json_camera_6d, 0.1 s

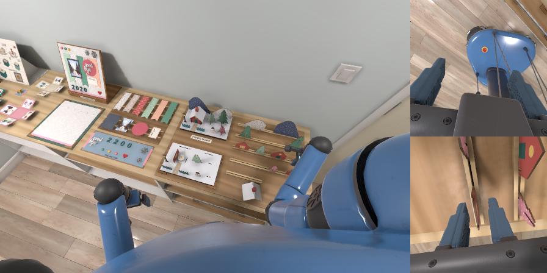R 445 157 854, -1 54 84, 26 -81 53, 30. L -285 284 701, 1 54 84, 98 -19 11, 94. Base. Camera 898, 0 -54 -84
{"right": {"position": [0.445, 0.157, 0.854], "rotation": [-0.966, -0.224, 0.126, 0.256, -0.811, 0.525], "gripper": 0.030}, "left": {"position": [-0.285, 0.284, 0.701], "rotation": [-0.221, -0.820, 0.529, 0.975, -0.189, 0.114], "gripper": 0.094}, "base": [0.000, 0.000, 0.000]}

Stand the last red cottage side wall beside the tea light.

{"right": {"position": [0.460, 0.162, 0.860], "rotation": [-0.957, -0.247, 0.151, 0.289, -0.805, 0.518], "gripper": 0.030}, "left": {"position": [-0.286, 0.284, 0.701], "rotation": [-0.221, -0.819, 0.529, 0.975, -0.188, 0.115], "gripper": 0.094}, "base": [0.000, 0.000, 0.000]}
